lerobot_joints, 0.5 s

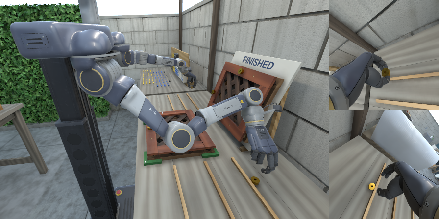R joints 12 51 -30 56 -14 -108 93, 598 -310 103, 0 1 -100, -1 -100 -1, 40, tips 15 19 124, 24 75 126, 7 74 125, -9 40 66, -21 39 59. L joints 65 81 -99 48 86 -40 6, 594 573 117, 0 0 -100, -94 -34 0, 22, tips 15 -29 124, 23 -65 126, 6 -65 125, -10 -43 56, -22 -42 51. Torso joints 632. Base. Camera 221 -696 536, 9 90 -43, 99 -12 -4
{"right_j1.pos": 12.2, "right_j2.pos": 51.4, "right_j3.pos": -29.7, "right_j4.pos": 56.2, "right_j5.pos": -14.4, "right_j6.pos": -107.6, "right_j7.pos": 93.1, "right_grip.pos": 42, "right_thumb_x.pos": 14.9, "right_thumb_y.pos": 19.1, "right_thumb_z.pos": 124.3, "right_index_x.pos": 23.7, "right_index_y.pos": 74.7, "right_index_z.pos": 125.7, "right_middle_x.pos": 6.7, "right_middle_y.pos": 74.4, "right_middle_z.pos": 124.9, "right_ring_x.pos": -9.5, "right_ring_y.pos": 40.1, "right_ring_z.pos": 65.7, "right_little_x.pos": -21.1, "right_little_y.pos": 38.8, "right_little_z.pos": 59.2, "left_j1.pos": 64.9, "left_j2.pos": 81.2, "left_j3.pos": -98.8, "left_j4.pos": 48.0, "left_j5.pos": 85.6, "left_j6.pos": -40.4, "left_j7.pos": 6.0, "left_grip.pos": 22, "left_thumb_x.pos": 14.9, "left_thumb_y.pos": -28.6, "left_thumb_z.pos": 123.8, "left_index_x.pos": 23.3, "left_index_y.pos": -65.3, "left_index_z.pos": 125.6, "left_middle_x.pos": 6.1, "left_middle_y.pos": -64.9, "left_middle_z.pos": 124.9, "left_ring_x.pos": -9.8, "left_ring_y.pos": -43.2, "left_ring_z.pos": 56.3, "left_little_x.pos": -22.1, "left_little_y.pos": -42.0, "left_little_z.pos": 51.0, "t1.pos": 632.5, "forward.pos": 0.0, "left.pos": 0.0, "turn_left.pos": 0.0}

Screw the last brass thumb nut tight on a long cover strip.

{"right_j1.pos": 12.1, "right_j2.pos": 51.6, "right_j3.pos": -29.6, "right_j4.pos": 55.6, "right_j5.pos": -14.4, "right_j6.pos": -107.2, "right_j7.pos": 93.2, "right_grip.pos": 42, "right_thumb_x.pos": 15.0, "right_thumb_y.pos": 19.0, "right_thumb_z.pos": 124.3, "right_index_x.pos": 23.6, "right_index_y.pos": 74.7, "right_index_z.pos": 125.6, "right_middle_x.pos": 6.7, "right_middle_y.pos": 74.4, "right_middle_z.pos": 124.8, "right_ring_x.pos": -9.7, "right_ring_y.pos": 40.1, "right_ring_z.pos": 65.5, "right_little_x.pos": -20.6, "right_little_y.pos": 38.9, "right_little_z.pos": 58.4, "left_j1.pos": 64.5, "left_j2.pos": 81.2, "left_j3.pos": -98.8, "left_j4.pos": 47.7, "left_j5.pos": 85.5, "left_j6.pos": -40.4, "left_j7.pos": 6.2, "left_grip.pos": 7, "left_thumb_x.pos": 17.0, "left_thumb_y.pos": -42.2, "left_thumb_z.pos": 119.9, "left_index_x.pos": 22.6, "left_index_y.pos": -56.1, "left_index_z.pos": 123.5, "left_middle_x.pos": 6.0, "left_middle_y.pos": -60.9, "left_middle_z.pos": 123.9, "left_ring_x.pos": -9.9, "left_ring_y.pos": -43.3, "left_ring_z.pos": 56.2, "left_little_x.pos": -21.4, "left_little_y.pos": -41.2, "left_little_z.pos": 51.4, "t1.pos": 632.5, "forward.pos": -0.5, "left.pos": 0.5, "turn_left.pos": 0.0}
